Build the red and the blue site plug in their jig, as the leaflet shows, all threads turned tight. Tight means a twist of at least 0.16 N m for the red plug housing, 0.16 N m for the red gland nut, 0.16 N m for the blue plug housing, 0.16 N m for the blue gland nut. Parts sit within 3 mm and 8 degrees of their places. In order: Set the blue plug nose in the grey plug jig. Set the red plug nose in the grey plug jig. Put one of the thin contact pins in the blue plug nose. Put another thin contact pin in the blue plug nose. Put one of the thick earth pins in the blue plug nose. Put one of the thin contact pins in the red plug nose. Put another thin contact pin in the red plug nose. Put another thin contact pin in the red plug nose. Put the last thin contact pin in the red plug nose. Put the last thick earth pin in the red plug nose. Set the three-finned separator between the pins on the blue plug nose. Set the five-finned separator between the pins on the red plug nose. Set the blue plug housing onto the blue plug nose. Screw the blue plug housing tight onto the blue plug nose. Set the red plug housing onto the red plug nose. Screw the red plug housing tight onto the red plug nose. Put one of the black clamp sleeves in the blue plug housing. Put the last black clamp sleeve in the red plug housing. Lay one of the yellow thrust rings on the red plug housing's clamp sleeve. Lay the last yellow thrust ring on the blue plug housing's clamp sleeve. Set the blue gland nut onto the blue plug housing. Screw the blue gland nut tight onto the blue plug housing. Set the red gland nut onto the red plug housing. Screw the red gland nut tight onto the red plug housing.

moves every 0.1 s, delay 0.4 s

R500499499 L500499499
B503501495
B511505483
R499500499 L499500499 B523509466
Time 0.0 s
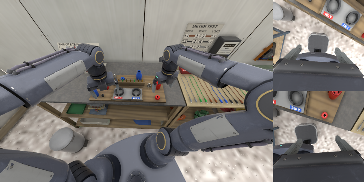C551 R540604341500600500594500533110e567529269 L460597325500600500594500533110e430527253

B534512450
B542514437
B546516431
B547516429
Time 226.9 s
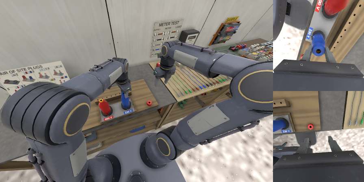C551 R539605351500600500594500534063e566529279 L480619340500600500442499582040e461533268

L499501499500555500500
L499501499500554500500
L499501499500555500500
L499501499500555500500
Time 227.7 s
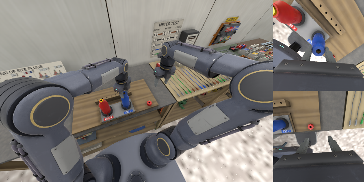C551 R539605351500600500594500534063e566529280 L480619340500600500567500574040e449533273

L500500499500555501500
L500500499500555501500
L499500499500554500500
L499500499501555500500
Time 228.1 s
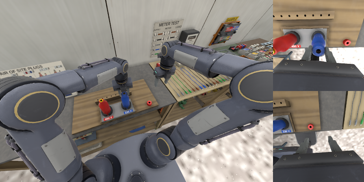C551 R539605351500600500594500534063e566529279 L480619340500600500600500505040e443535275

L499500499501556500500
L500500499501554500500
L500500499501555500500
L500500499501554500500
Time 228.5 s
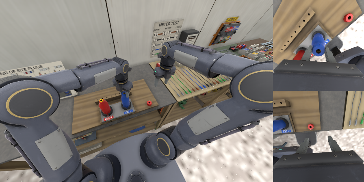C551 R539605351500600500594500534063e566529279 L480619340500600500574500433040e438536278

L500500499501554500500
L500500500501555500500
L500500500500549500500
L500500499501538500500
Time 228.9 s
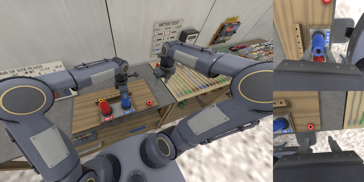C551 R539605351500600500594500534063e566529279 L480619340500600500506500400040e433539281

L500500499501531500500
L500499499500528500500
L499499500500522500500
L499500499500512499500
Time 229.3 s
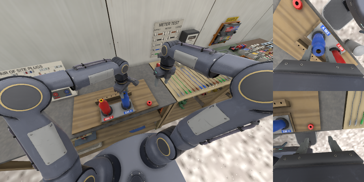C551 R539605351500600500594500534063e566529279 L480619340500600499439499421040e429541284

hold
L500500498500502500500
hold
hold
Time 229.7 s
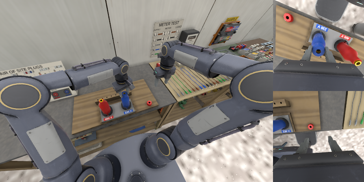C551 R539605351500600500594500534063e566529279 L480619340500600500416500445040e427543285

L500500499500509500500
L500500499500516500500
L500500499500517500500
L500499499500512500500
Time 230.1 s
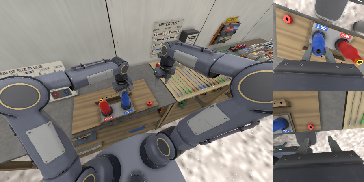C551 R539605351500600500594500534063e566529279 L480619340500600500416500446039e427542285

hold
L499499499501503500500
hold
hold
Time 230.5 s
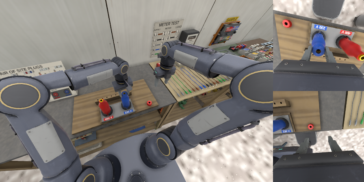C551 R539605351500600500594500534063e566529279 L480619340500600500408500461041e426543286

L500499499500501500510
L500499499500501500508
hold
hold
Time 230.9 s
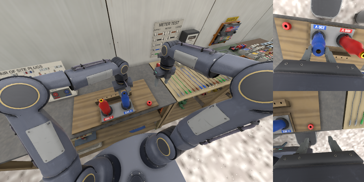C551 R539605351500600500594500534063e566529279 L480619340500600500407500463040e426543285

hold
hold
hold
hold
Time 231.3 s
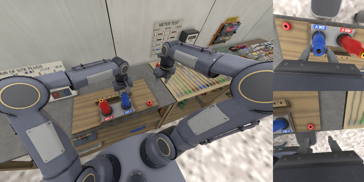C551 R539605351500600500594500534063e566529279 L480619340500600500407500464050e426543285

R495510497500488500493 L499489498
R491523495500476500500 L498480498500499500500
R489532494500468500500 L495477496500493500500
R488536494500464500500 L489482493500484500500
R487538494501461500500 L478484488500473499500
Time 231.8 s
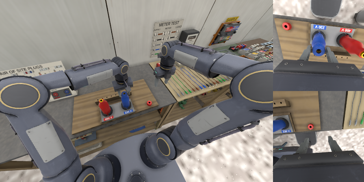C551 R539606351500600500592500539063e566529279 L480618340500600500407500464048e426543285

R486539494501460500500 L467487483500466500500
R486539493500460500500 L461489480500462500500
R487539494500460500500 L460492480500461500500
R488539495500461501500 L461494480500460500500
